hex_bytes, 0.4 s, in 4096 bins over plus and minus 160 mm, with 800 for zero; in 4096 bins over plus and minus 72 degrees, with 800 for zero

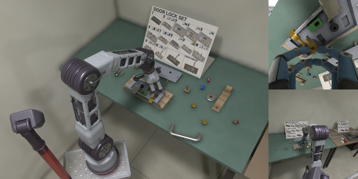R 12 1070 886, 20 98 6, -26 0 97, 17, tips 18 -17 132, 18 17 132, -18 6 130, -18 -6 130. Base. Camera 1143, -8 77 63, 100 10 0

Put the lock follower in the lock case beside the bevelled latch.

8238008AD7F883A819FAC800800800800800800800800800800800800800800800
